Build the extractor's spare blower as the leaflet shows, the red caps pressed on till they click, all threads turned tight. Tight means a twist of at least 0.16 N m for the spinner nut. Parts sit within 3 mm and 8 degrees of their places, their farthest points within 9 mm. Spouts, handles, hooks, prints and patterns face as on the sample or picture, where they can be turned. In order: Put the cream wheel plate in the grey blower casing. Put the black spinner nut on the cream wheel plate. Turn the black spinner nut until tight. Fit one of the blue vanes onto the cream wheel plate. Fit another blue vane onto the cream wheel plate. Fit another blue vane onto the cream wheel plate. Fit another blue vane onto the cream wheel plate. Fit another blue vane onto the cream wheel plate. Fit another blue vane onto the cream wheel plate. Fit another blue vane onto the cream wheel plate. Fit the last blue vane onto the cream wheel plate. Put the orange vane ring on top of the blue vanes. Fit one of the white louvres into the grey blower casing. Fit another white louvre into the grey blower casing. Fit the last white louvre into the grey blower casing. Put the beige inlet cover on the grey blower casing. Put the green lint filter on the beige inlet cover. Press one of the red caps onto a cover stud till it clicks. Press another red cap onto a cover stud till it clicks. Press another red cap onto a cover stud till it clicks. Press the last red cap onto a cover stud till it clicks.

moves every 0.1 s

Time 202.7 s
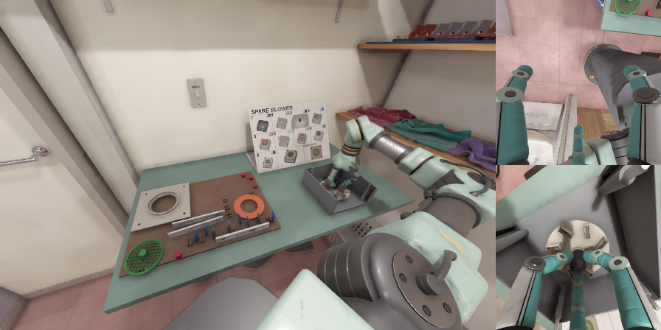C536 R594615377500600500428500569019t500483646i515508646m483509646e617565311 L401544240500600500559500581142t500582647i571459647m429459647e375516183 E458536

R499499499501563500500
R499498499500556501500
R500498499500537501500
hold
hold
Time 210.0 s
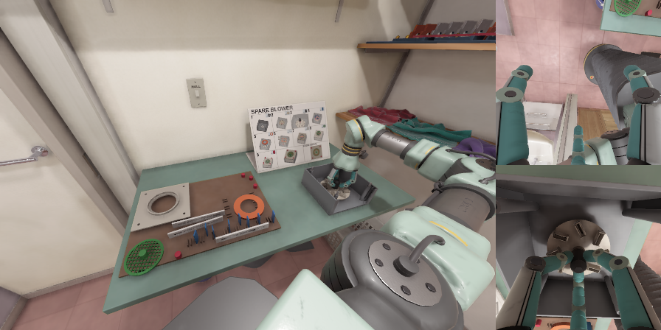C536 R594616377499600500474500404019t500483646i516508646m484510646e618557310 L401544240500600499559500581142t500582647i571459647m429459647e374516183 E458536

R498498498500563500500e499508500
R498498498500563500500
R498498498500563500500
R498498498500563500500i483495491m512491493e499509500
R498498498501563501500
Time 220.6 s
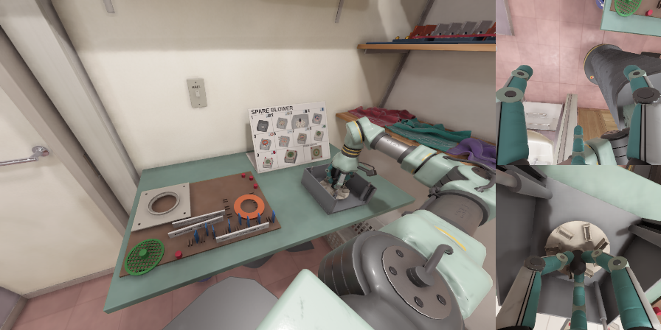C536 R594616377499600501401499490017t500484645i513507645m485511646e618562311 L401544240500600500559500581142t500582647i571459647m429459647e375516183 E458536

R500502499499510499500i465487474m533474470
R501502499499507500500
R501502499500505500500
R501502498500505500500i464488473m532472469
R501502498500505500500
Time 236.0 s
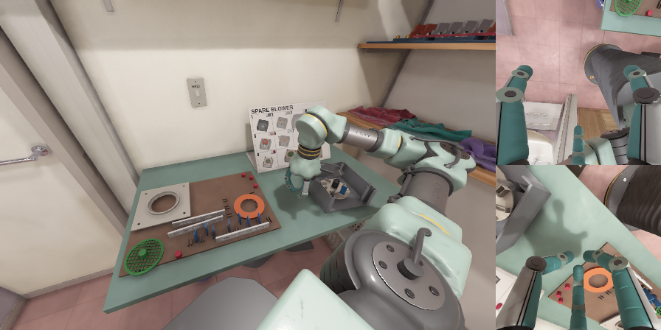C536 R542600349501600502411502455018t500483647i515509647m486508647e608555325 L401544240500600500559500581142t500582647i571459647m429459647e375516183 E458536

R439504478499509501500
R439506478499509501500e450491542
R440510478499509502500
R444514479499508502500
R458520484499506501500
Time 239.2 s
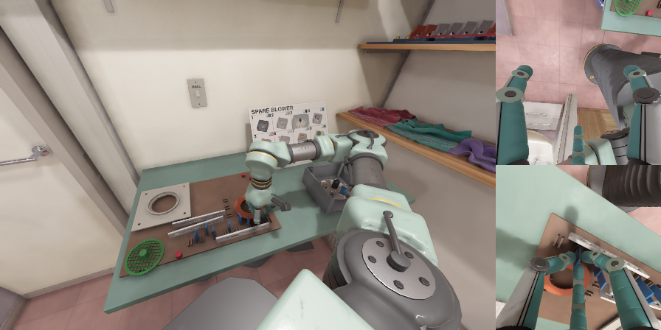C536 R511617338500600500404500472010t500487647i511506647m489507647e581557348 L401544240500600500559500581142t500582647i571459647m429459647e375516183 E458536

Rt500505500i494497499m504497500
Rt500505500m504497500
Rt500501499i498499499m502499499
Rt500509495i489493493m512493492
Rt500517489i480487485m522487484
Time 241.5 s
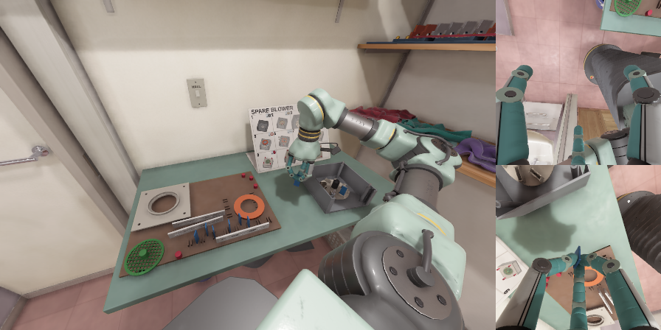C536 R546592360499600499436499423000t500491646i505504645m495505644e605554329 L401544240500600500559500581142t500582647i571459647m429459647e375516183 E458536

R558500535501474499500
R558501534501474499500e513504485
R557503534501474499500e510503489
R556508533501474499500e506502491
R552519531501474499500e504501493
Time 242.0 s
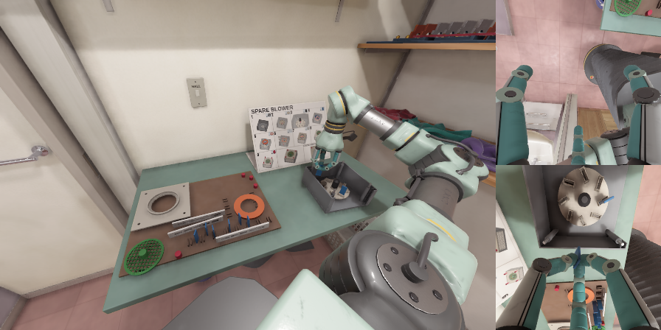C536 R574594377499600500474499403000t500491646i506504645m495505644e611556321 L401544240500600500559500581142t500582647i571459647m429459647e375516183 E458536

R545529527500476499500e503502495
R530535518500482499500e501503497
R515533509501490499500t499522486i480481482e500505497
R505522502
R500509499501499500500t499523486
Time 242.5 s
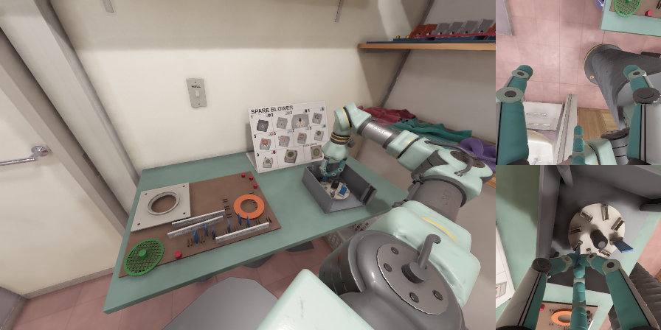C536 R584608383500600500494500400000t500490646i506504645m495504644e613557319 L401544240500600500559500581142t500582647i571459647m429459647e375516183 E458536

Rt499523485
hold
hold
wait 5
R499498498t499523485i481481482
hold
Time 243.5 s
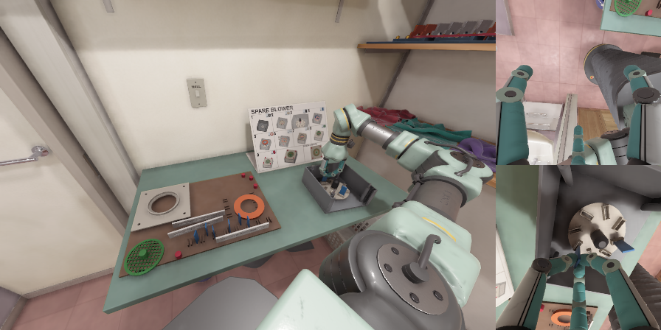C536 R584608383500600500494500400000t500490646i506504645m495505644e613558319 L401544240500600500559500581142t500582647i571459647m429459647e375516183 E458536

Rt499523485i481481483m523484480
Rt499523485
Rt499523485
Rt499523485m522484480
R501500499501504499500t499523485
R501503498502508498500t499523485i481481483
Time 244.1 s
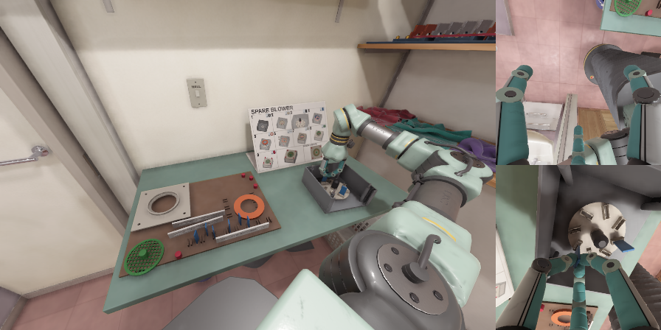C536 R584608383500600500493500400000t500490646i506503645m496504644e613558319 L401544240500600500559500581142t500582647i571459647m429459647e375516183 E458536

R500506498501507498500t499523485
R500508498501504499500t499523485m522484479
R500508499t499523485i482482483
R500509499t499523485i482482484
R500509499500500500500t499523485
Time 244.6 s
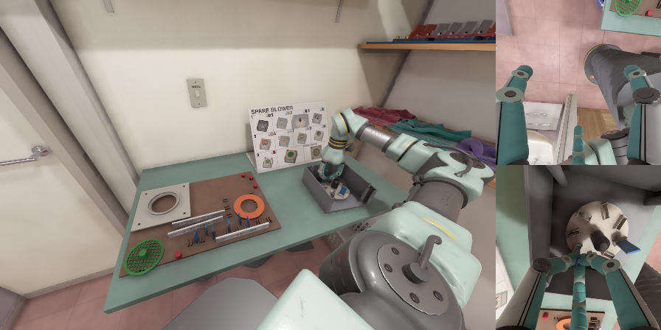C536 R584612383502600501487501401000t500490646i506503645m496504644e613558319 L401544240500600500559500581142t500582647i571459647m429459647e375516183 E458536

R500509499t499523485m522483479
R500506499t499523485
Rt499523485m522485481
Rt499523485
Rt499523485
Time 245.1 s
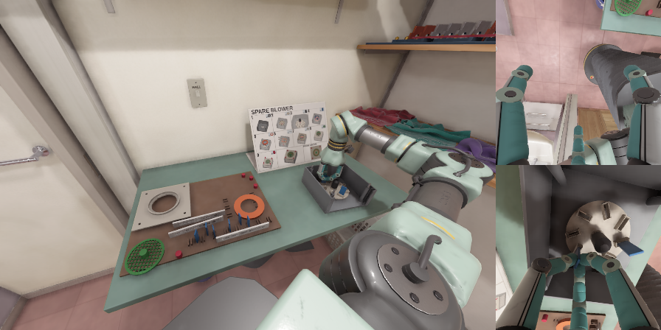C536 R584613384502600502486502401000t500491646i507503645m496505644e613558320 L401544240500600500559500581142t500582647i571459647m429459647e375516184 E458536

Rt499523485
Rt499518490i486486489m517488487
R500502499t500506497i495495497m506496496
R500499499t500499500i501500500m499500500
R500498499t500498500i502501500m498501500
R500496499t500497500i503501500m497501500
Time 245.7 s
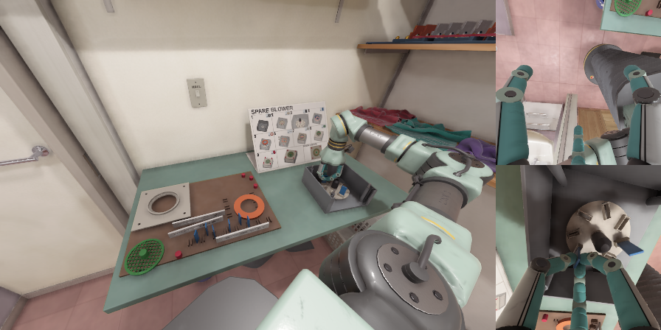C536 R584613383502600501486501401003t500488646i508505646m495506644e613558319 L401544240500600500559500581142t500582647i571459647m429459647e375516183 E458536

R500484498t500497500i503502500m497502500
R499469497500499500500t500494500i507504500m492503501
R492454493500491500500m492503501
R483449489500481500500t500497500i505503501m493502502
R470456481499471500500
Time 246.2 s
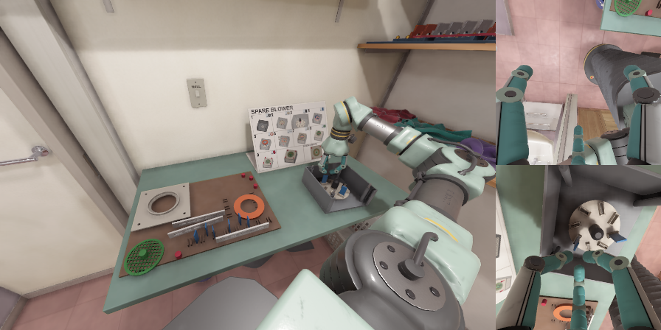C536 R582600382502600501496501400018t500482646i515509646m486509645e612556320 L401544240500600500559500581142t500582647i571459647m429459647e375516183 E458536

R459468475499466500500m498500501e493495510
R451483470499464500500e493499511
R448493468499463500500e491501512
R447502467499462500500
R447506467499462500500
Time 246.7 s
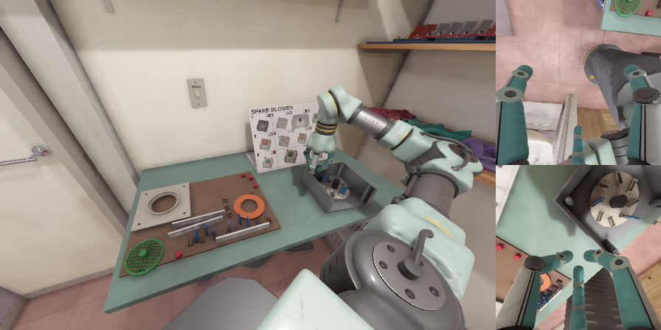C536 R561592370502600501550500413020t500482646i516509647m485509646e609554324 L401544240500600499559500581142t500582647i571459647m429459647e375516183 E458536

R446508467499463500500m499500500
R446508467498463500500
R447509468498463501500
R447509468499463501500
R447509467499463501500
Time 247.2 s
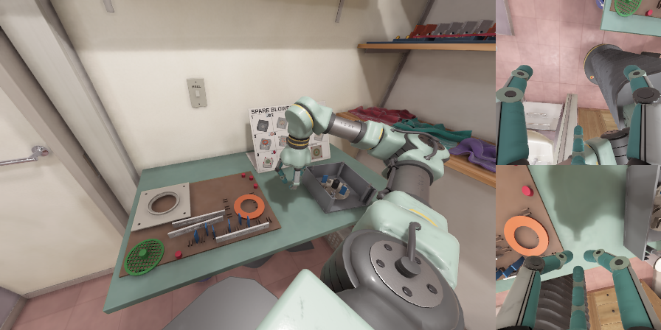C536 R537597356502600500590499456021t500482646i516509647m484509646e601554334 L401544240500600499559500581142t500582647i571459647m429459647e375516183 E458536

R447508467499463501500
R447508467499463501500e457496530
R448510468499463501500
R449514469500463501500
R453519471499464501500
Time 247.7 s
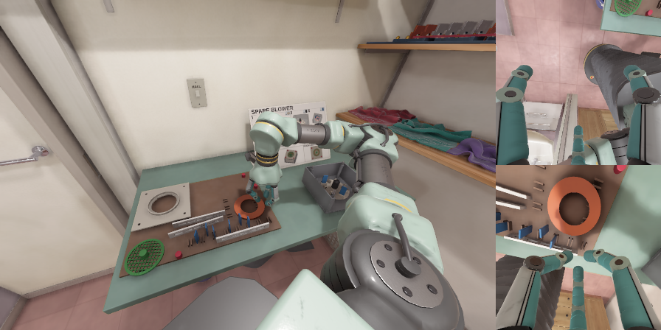C536 R513602342501600500599499513021t500482646i516509647m484509646e581553348 L401544240500600500559500581142t500582647i571459647m429459647e375516183 E458536

R465523477500471501500
R478523485500480501500
R491516493500490501500
R498507497
hold
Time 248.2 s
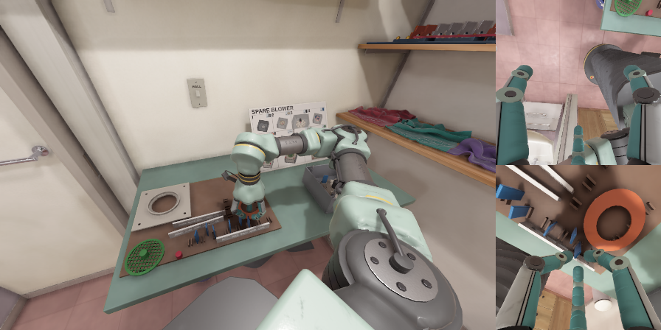C536 R503610336500600500591500541021t500482646i516509647m484509646e570556353 L402544240500600500559500581142t500582647i571459647m429459647e375516183 E458536

hold
hold
hold
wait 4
R501500500
hold
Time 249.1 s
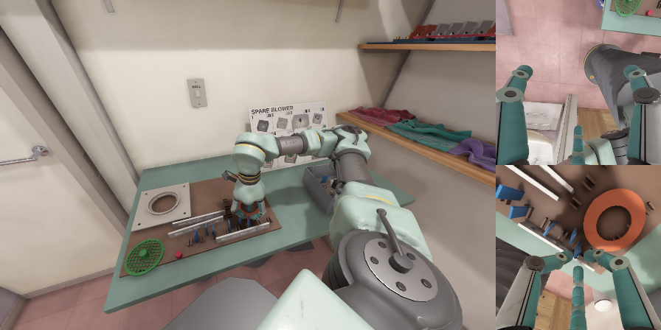C536 R503611336500600500591500541021t500482646i516509647m484509646e571556353 L402544240500600500559500581142t500582647i571459647m429459647e375516183 E458536

hold
hold
R501506499
R502514499
R502517499
R502514499
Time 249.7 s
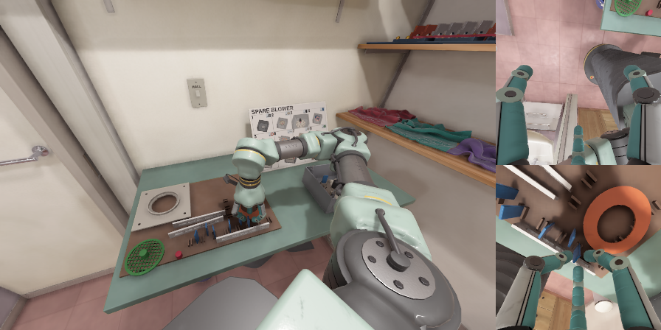C536 R503615336500600500591500541021t500482646i516509647m484509646e571558352 L402544240500600500559500581142t500582647i571459647m429459647e375516183 E458536

R501508499
hold
hold
hold
Rt500504500i496498500m503498500
Ri495497500m504498500
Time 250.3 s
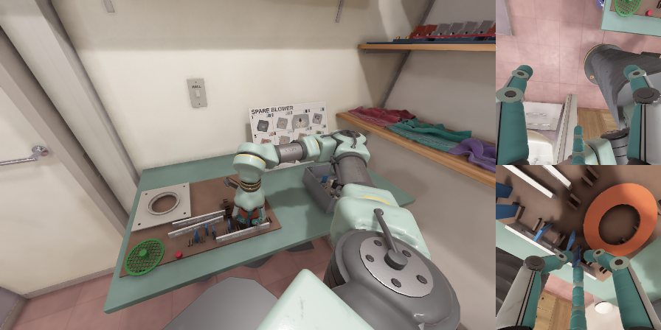C536 R503617336500600500591500541020t500482646i516509647m484509646e571559352 L402544240500600500559500581142t500582647i571459647m429459647e375516183 E458536

Rt500504500
Rt500504500i495497499m504498500
Rt500504500i495497499m504498500
Rt500504500i495498500m504498500
Rt500499500i501500500m504498500
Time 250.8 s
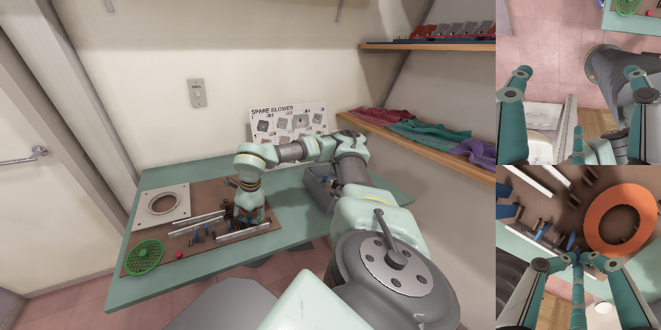C536 R503617336500600500591500541007t500488647i509506647m490506647e571559352 L402544240500600500559500581142t500582647i571459647m429459647e375516183 E458536

Rt500499500i501500500m504497500
Rm504497500
Rm505497500
Rt500506497i493496496m506497496
Rt500515492i483490489m515491488
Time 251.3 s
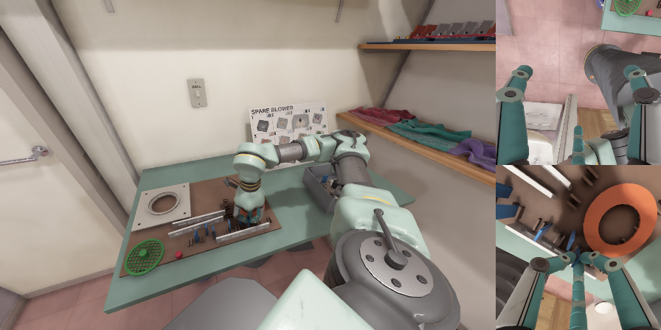C536 R503617336500600500591500541004t500487647i509506647m495504647e571559352 L402544240500600500559500581142t500582647i571459647m429459647e375516183 E458536

Rt500522486i474485480m523486479
Rt500522486i474485479m524485478
Rt500521487
Rm524485479
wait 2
R501485500
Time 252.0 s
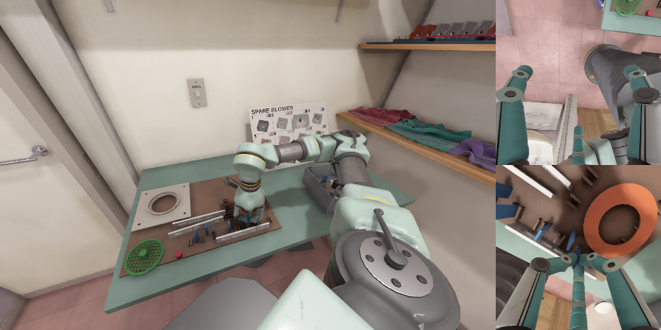C536 R503617336500600500591500541000t500490645i506504645m496503645e571559352 L402544240500600500559500581142t500582647i571459647m429459647e375516183 E458536

R503470501500501500500
R511454504500506500500
R522448509500512500500
R536453515500517500500
R548463519500520500500
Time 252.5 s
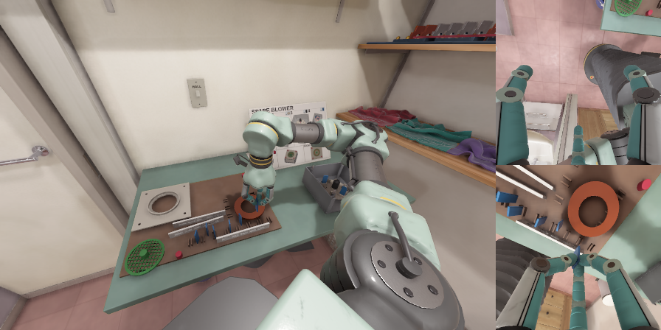C536 R512598340500600500596500527000t500490645i506504645m496503645e579552349 L402544240500600500559500581142t500582647i571459647m429459647e375516183 E458536

R557477523500520500500
R561486525500520500500
R562494526500520499500
R562497526500521499500
R561498525500521499500
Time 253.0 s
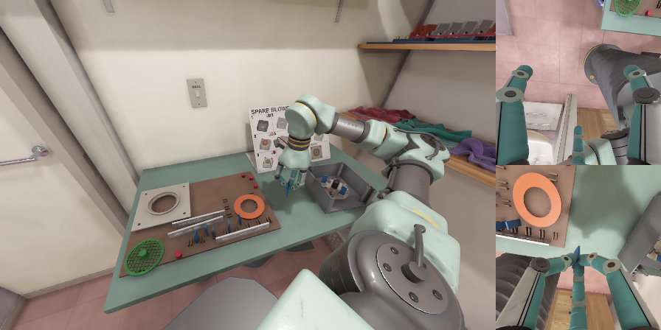C536 R536593350499600500600501498000t500490645i506504645m496503645e602553333 L401544240500600500559500581142t500582647i571459647m429459647e375516183 E458536

R562498525500520499500
R562498525501520499500e527507469
R562498526501520499500e523505472
R562498525501520499500e517504475
R562498525500520499500e514500480
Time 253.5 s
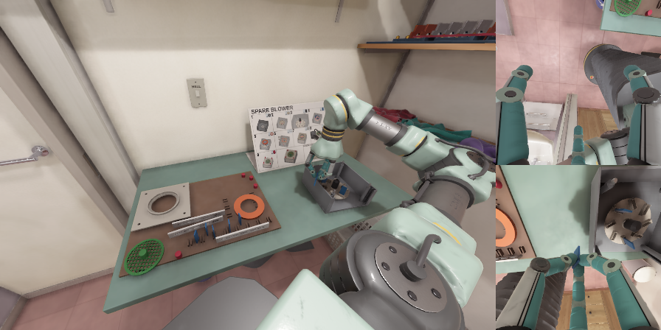C536 R567593363499600500593500464000t500490645i506504645m496503645e614556318 L401544240500600500559500581142t500582647i571459647m429459647e375516183 E458536

R561499525500520499500e511495482 Le499501501
R561500525500520499500e508493487
R561502525501520499500e505495491
R560506525501520499500e503499495
R556517523501520500500
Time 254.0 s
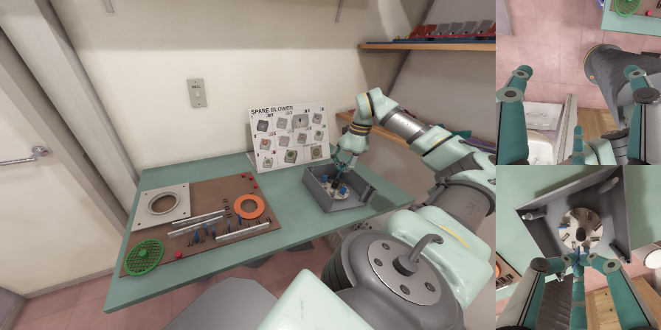C536 R592594374500600499579500439000t500490645i506504645m496503645e618554312 L401544240500600500559500581142t500582647i571459647m429459647e374516183 E458536

R549528520501519499500
R532534512501514499500
R515532506
R504521501501503500500
R500509499
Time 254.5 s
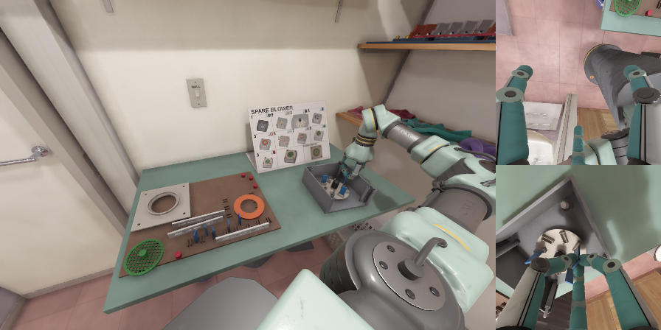C536 R605608380500600500566500425000t500490645i506504645m496503645e618557311 L401544240500600499559500581142t500582647i571459647m429459647e374516183 E458536

hold
hold
hold
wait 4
R499497498
hold
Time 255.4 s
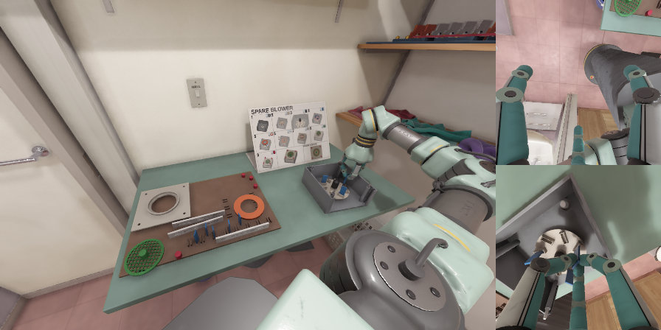C536 R605608380500600500566500425000t500490645i506504645m496503645e618558311 L401544240500600500559500581142t500582647i571459647m429459647e374516183 E458536

hold
hold
R501503498500498500500
R501507498500496500500
R501510498500496500500e500505499
R500511498e500506499
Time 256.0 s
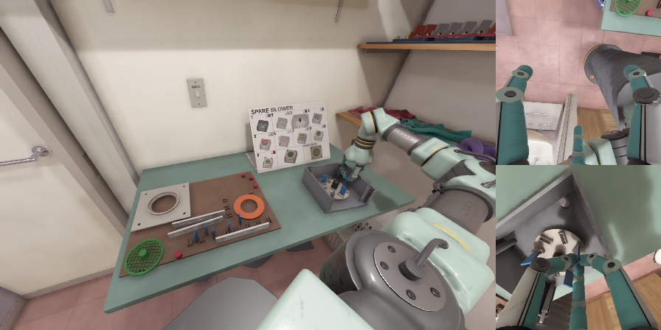C536 R606610379500600500568500427000t500490645i506504645m496503645e618558310 L401544240500600500559500581142t500582647i571459647m429459647e374516183 E458536

R500511498e500506499
R500511498e500505499
R500508499
Rt500520488
hold
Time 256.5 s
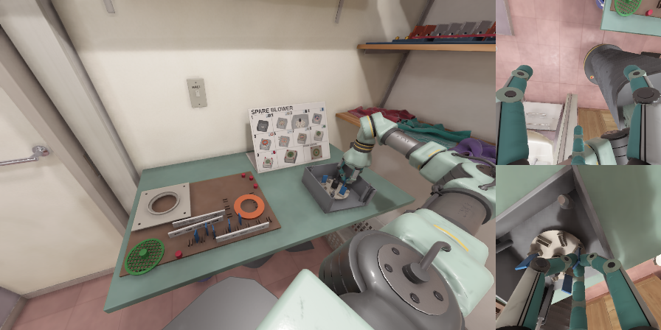C536 R606613380500600501569501428000t500490645i506504645m496504645e619560311 L401544240500600500559500581142t500582647i571459647m429459647e375516184 E458536

hold
R500502499t500510495i487492492m513492491
R500499498t500499500i499500500m501500500
R500499498t500499500i501501500m499501500
R500497498t500498500i502501500m498501500
R500485498t500497499i503501499m497501499
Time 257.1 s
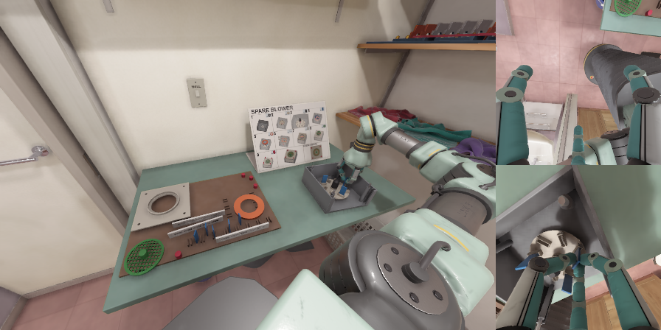C536 R605613379500600500569500428004t500488645i508506645m494505646e618559310 L401544240500600499559500581142t500582647i571459647m429459647e374516183 E458536

R498469498500499500500
R491454496500495500500t500498500
R482448492500491500500i503501501m495503501e496485507
R468454487500486500500t500499501i504502501m494503501e497486504
R456466482500484500500t500499501m495502501e497488504
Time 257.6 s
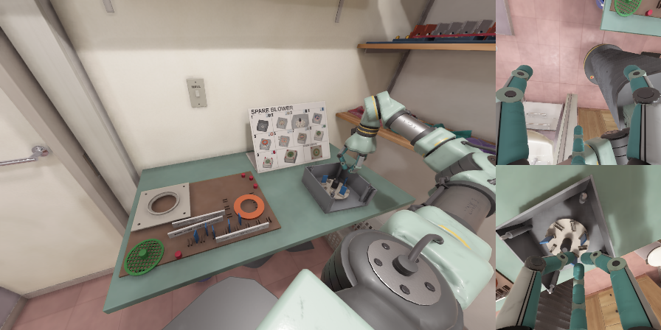C536 R600596377499600500576501434012t500484645i511507645m489507645e618554311 L401544240500600500559500581142t500582647i571459647m429459647e374516183 E458536

R447481479500482500500t500499501i503501501m497501501
R443492477500482500500
R441500477500482500500m499500501
R441504477500482500500
R441506477500481500500m499500500
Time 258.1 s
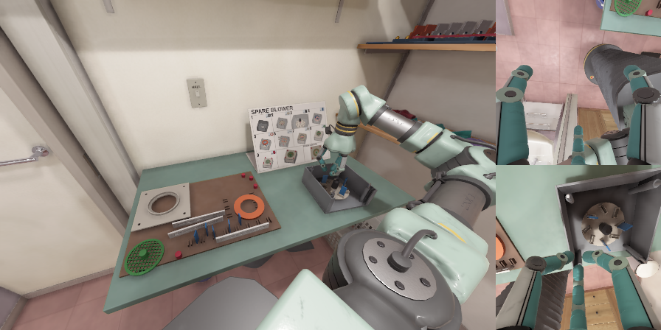C536 R577592369500600501590500456017t500483646i514508646m486508647e616552315 L401544240500600499559500581142t500582647i571459647m429459647e374516183 E458536

R441506476499481501500
R442507476499482501500
R442507477500482501500
R442506477500482501500
R441506477500481501500
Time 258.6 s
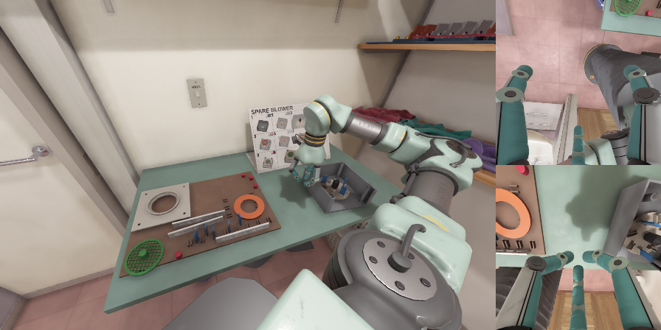C536 R548596359500600500599500486017t500483646i514508646m485508646e608553326 L401544240500600499559500581142t500582647i571459647m429459647e375516183 E458536

R442506476500482500500
R442507476500482500500
R442507477500482500500e455501537 Le500500500
R441507477499481501500
R442506477499481501500
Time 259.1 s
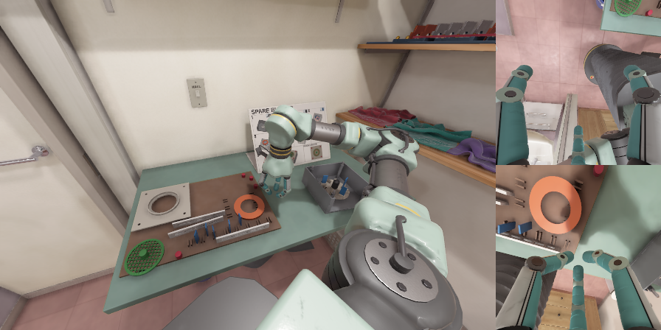C536 R522599349501600500599499515017t500483646i514508646m485508646e590554342 L401544240500600500559500581142t500582647i571459647m429459647e375516183 E458536

R442508476499482501500
R444512477500482501500
R448517479500483500500
R462522484500486500500
R476523490500490501500
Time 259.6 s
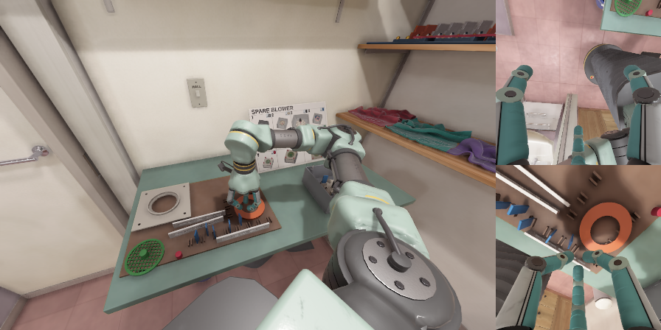C536 R498606340501600500591499541017t500483646i514508646m485508646e566557354 L402544240500600500559500581142t500582647i571459647m429459647e375516183 E458536

R490516495
hold
hold
hold
hold
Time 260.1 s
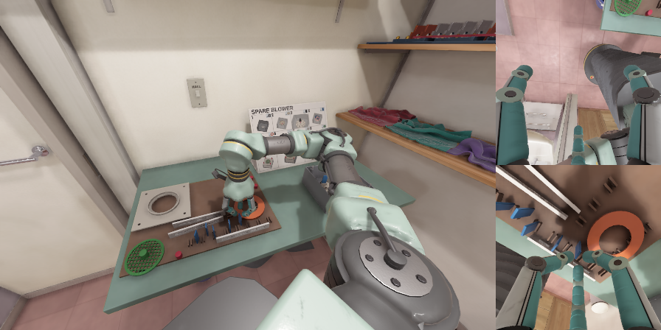C536 R495610339500600500589500545017t500483646i514508646m485508646e563559355 L402544240500600500559500581142t500582647i571459647m429459647e375516183 E458536

hold
hold
hold
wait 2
R502499500
hold
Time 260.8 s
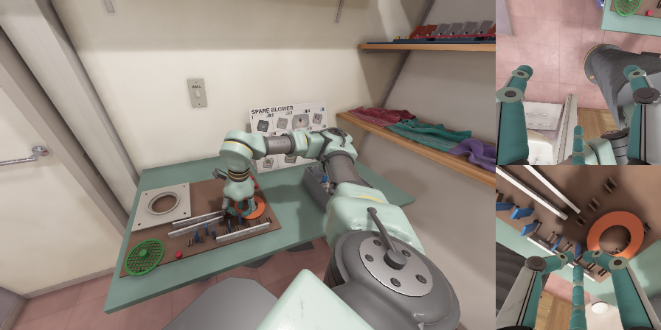C536 R495610339500600500589500545017t500483646i514508646m485508646e563559355 L402544240500600500559500581142t500582647i571459647m429459647e375516183 E458536

hold
hold
R502508499500501500500
R503515500
R503518499
R501515499
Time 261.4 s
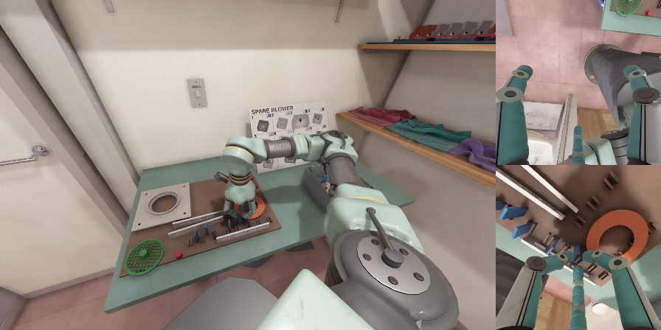C536 R496615339500600500590500544017t500483646i514508646m485508646e565561354 L402544240500600500559500581142t500582647i571459647m429459647e375516183 E458536

R501509499
hold
hold
hold
Rt500504500i497499500m504498500
Ri497498500
